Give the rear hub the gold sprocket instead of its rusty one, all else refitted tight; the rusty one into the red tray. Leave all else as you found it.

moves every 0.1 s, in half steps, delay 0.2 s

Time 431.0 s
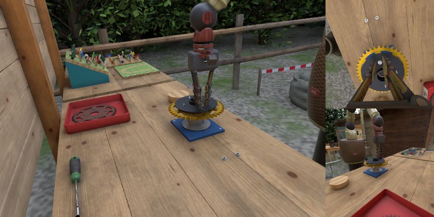C524 R532577427500600500408500462019e607434439

R502494501502370501500
R504496502502370501500
R504496502500372500500
R504498502500372500500
R501496503500372500500
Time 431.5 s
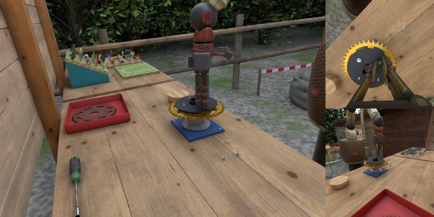C524 R532577427500600500493500400019e607434439

R502496501502370501500
R502496501502370501500
R504498502502370501488
R504496502500372500500
R504496502500380500481
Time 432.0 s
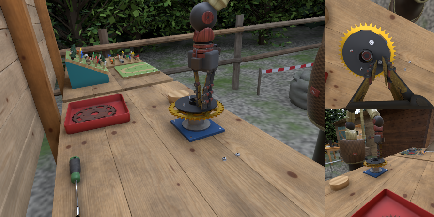C524 R532577427500600500587500450019e607434439

R501496503500420500500
hold
R504498502
hold
hold
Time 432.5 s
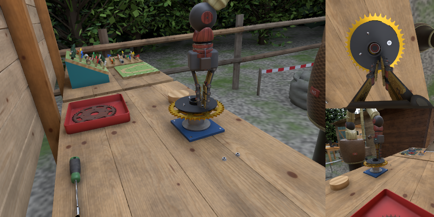C524 R532577427500600499600500505007e607434439

hold
hold
R504498502500548500500
R503498504500598500500
R503498504500628500500
R503498504498628499500
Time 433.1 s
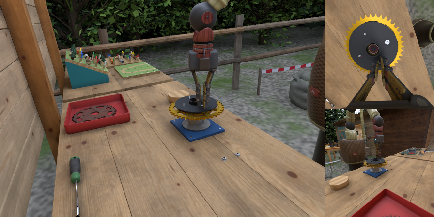C524 R531577427500600500599500485007e607434439

R503498504498628499500
R503498504498630499500
R504498502500630500500
R504498502499630502500
R504498502499628502500
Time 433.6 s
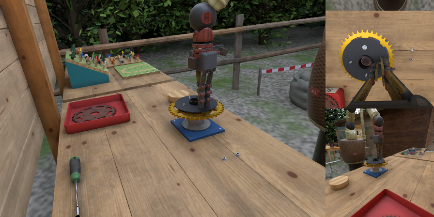C524 R532577427500600500530500405007e607434439

R504498502497628501500
R504498502497628501500
R504498502499630502500
R504498502500630500500
R502498501498622499512
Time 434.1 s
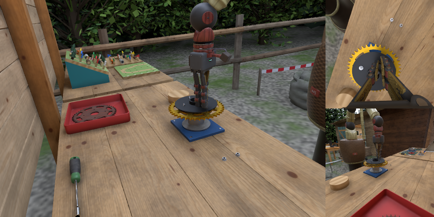C524 R532577427500600500421500439007e607434439

R502496501497580501500
R501496503499534502500
hold
hold
hold
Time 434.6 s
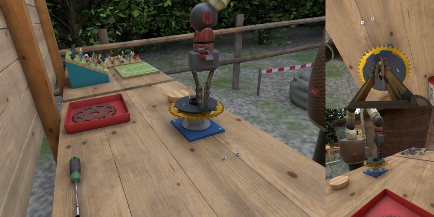C524 R532577427500600500400500493007e607434439

hold
hold
hold
hold
R504496502500492500500
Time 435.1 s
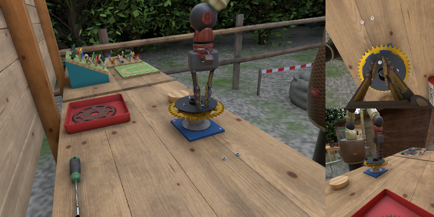C524 R532577427500600500400500493019e607434439

R502496501500450500500
R502496501500404500500
R502496501500378500500
R501498503502372501500
R501498503502370501500
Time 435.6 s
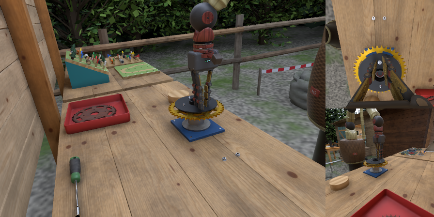C524 R532577427500600500418500443019e607434439

R504496502502370501500
R504496502501372498500
R504496502501372498500
R501496503500372500500
R501496503500370500500
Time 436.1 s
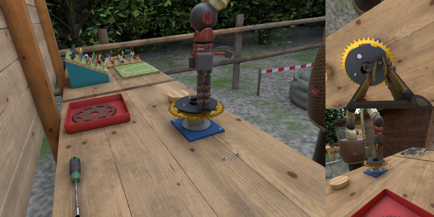C524 R532577427500600500515500401019e607434439

R504496502502370501500
R504496502502370501488
R502496501500372500500
R502496501500380500481
R502498501500420500500
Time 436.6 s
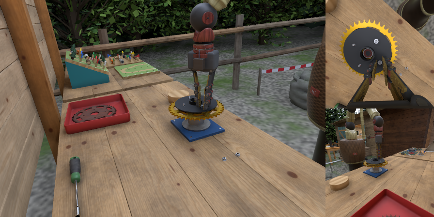C524 R532577427500600500595500470019e607434439

hold
hold
hold
R505498503500500500500
hold
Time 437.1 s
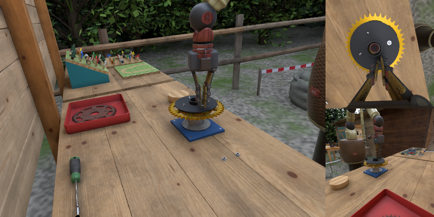C524 R532577427500600500600500505007e607434439

hold
R503498504500550500500
R503498504498600499500
R503498504498628499500
R503498504498628499500
R503498504500628500500
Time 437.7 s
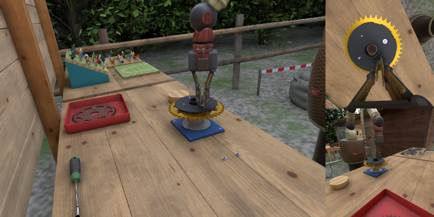C524 R531577427500600500593500463007e607434439

R503498504500630500500
R504498502499630502500
R504498502499628502500
R504498502497628501500
R504498502497630501500
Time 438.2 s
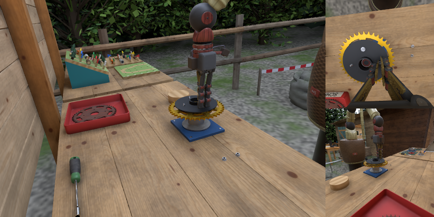C524 R532577427500600500508500400007e607434439

R504498502497630501500
R504498502500628500500
R504498502500628500500
R504498502499622502512
R502496501499580502500
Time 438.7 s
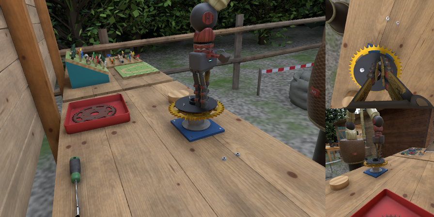C524 R532577427500600500415500448007e607434439

R501496503499534502500
Re496520498
R504498502500500500500
hold
hold
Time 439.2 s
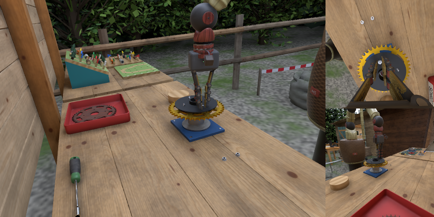C524 R532577427500600500400500493017e607434439

hold
R501496503500492500500
R501496503500450500500
R501496503500404500500
R502496501500378500500
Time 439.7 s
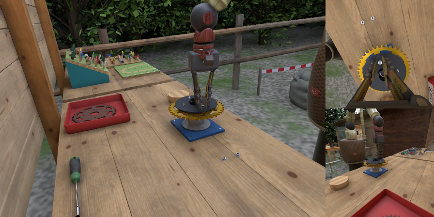C524 R532577427500600500401500488019e607434439

R502496501500372500500
R504496502500372500500
R503496504500370500500
R501496503502370501500
R502496501502370501500
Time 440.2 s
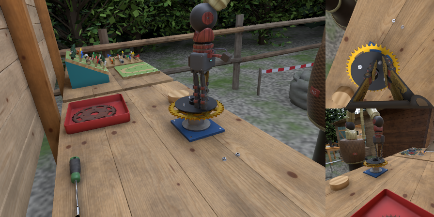C524 R532577427500600500460500408019e607434439

R502496501502372501500
R504496502501372498500
R504496502501372498500
R504498502500370500488
R501496503501370503500
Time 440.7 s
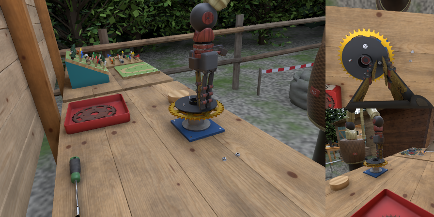C524 R532577427500600500565500424019e607434439

R501496503502380501481
R502496501500422500500
R504498502500466500500
hold
hold
